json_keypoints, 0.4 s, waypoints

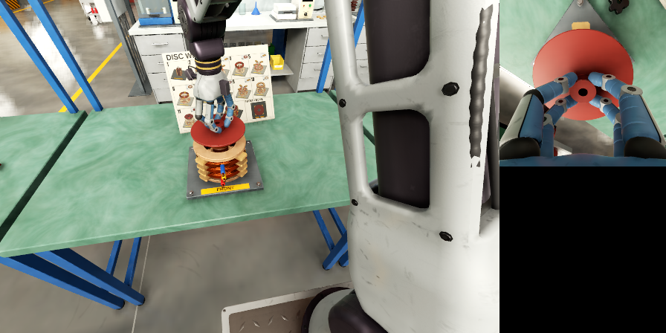R 802 183 1034, 0 -1 -100, 70 -71 1, 14, tips 19 -14 146, 18 16 146, -18 16 146, -18 -15 146. Base. Camera 295 176 1374, 68 -12 -72, -17 -99 0
{"arm": {"points": [801.4, 184.1, 1154.1, 789.7, 195.3, 1034.0, 813.6, 170.8, 1034.2], "thumb": [19.0, -14.4, 145.6], "index": [18.4, 15.8, 145.8], "middle": [-18.4, 15.9, 145.8], "ring": [-18.4, -14.9, 145.9]}, "base": [0.0, 0.0, 0.000]}

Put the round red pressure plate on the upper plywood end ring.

{"arm": {"points": [801.3, 184.2, 1150.9, 794.8, 190.3, 1030.8, 808.8, 176.0, 1031.0], "thumb": [16.6, 7.9, 133.5], "index": [21.4, -19.1, 124.8], "middle": [-15.4, -19.2, 124.8], "ring": [-15.4, 20.2, 124.9]}, "base": [0.1, 0.1, 0.000]}
